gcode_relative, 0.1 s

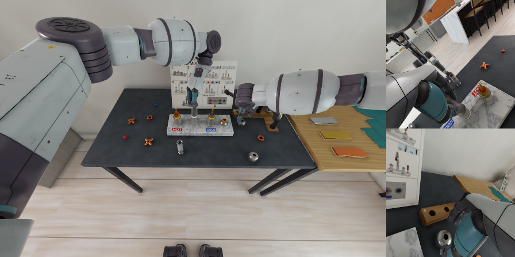R 740 -292 851, 1 -1 -100, 63 -77 2, 60, tips 21 18 153, 34 98 154, 9 99 155. L 721 2 982, 0 -2 -100, 95 -31 0, 11, tips 29 -43 153, 34 -73 155, 8 -74 153. Base. Head 1 52. Camera 204 2 1408, 62 1 -78, 2 -100 0

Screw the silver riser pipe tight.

T1 G91 G1 X0.0 Y0.0 Z0.0 A0.0 B0.0 C0.0 S59.8
T2 G91 G1 X0.0 Y0.0 Z0.0 A0.0 B0.0 C0.0 S18.5
T2 M100 (thumb) -2.2 4.8 0.8
T2 M100 (index) 0.0 -5.7 0.7
T2 M100 (middle) 0.0 -4.7 1.0
